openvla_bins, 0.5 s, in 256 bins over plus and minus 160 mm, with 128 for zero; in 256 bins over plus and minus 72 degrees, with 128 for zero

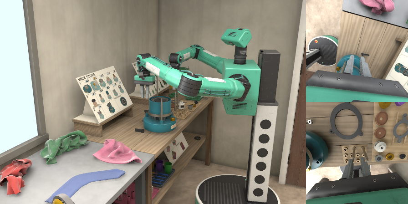R 154 -104 2301, 0 95 31, 30 -30 91, 22. L -45 -34 1848, 1 95 30, -93 -10 35, 18. Base. Camera 1570, 0 -95 -30

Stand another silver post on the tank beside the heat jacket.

132 136 116 128 128 128 51 95 145 97 128 128 128 41 128 128 128
